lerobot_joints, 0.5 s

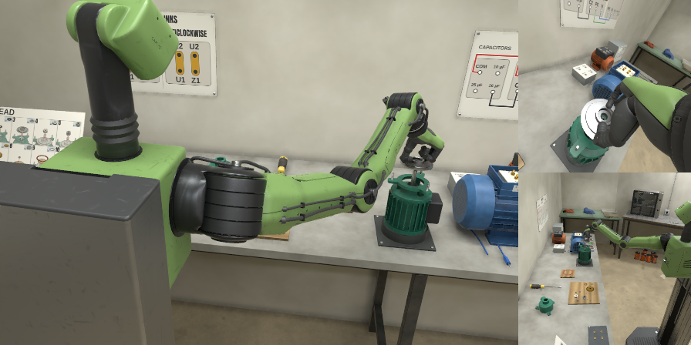R joints 64 33 52 -83 44, 672 -537 226, 20 10 -97, 41 -91 -1, 18, tips 18 23 107, 17 69 108, 6 45 62, -10 43 56. Torso joints 687. Base. Camera -515 -325 767, 87 17 -46, 20 -98 2
{"j1.pos": 64.0, "j2.pos": 33.4, "j3.pos": 51.6, "j4.pos": -83.3, "j5.pos": 44.0, "grip.pos": 19, "thumb_x.pos": 17.8, "thumb_y.pos": 23.3, "thumb_z.pos": 107.0, "index_x.pos": 16.9, "index_y.pos": 68.7, "index_z.pos": 108.1, "middle_x.pos": 6.1, "middle_y.pos": 44.7, "middle_z.pos": 62.4, "ring_x.pos": -10.0, "ring_y.pos": 43.3, "ring_z.pos": 56.0, "t1.pos": 687.3, "forward.pos": 0.0, "left.pos": 0.0, "turn_left.pos": 0.0}

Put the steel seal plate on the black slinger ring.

{"j1.pos": 62.6, "j2.pos": 33.4, "j3.pos": 52.1, "j4.pos": -82.7, "j5.pos": 45.1, "grip.pos": 4, "thumb_x.pos": 18.5, "thumb_y.pos": 38.2, "thumb_z.pos": 100.1, "index_x.pos": 20.1, "index_y.pos": 53.0, "index_z.pos": 100.4, "middle_x.pos": 6.2, "middle_y.pos": 44.8, "middle_z.pos": 62.4, "ring_x.pos": -10.0, "ring_y.pos": 43.3, "ring_z.pos": 56.0, "t1.pos": 687.4, "forward.pos": 0.0, "left.pos": 0.0, "turn_left.pos": 0.0}
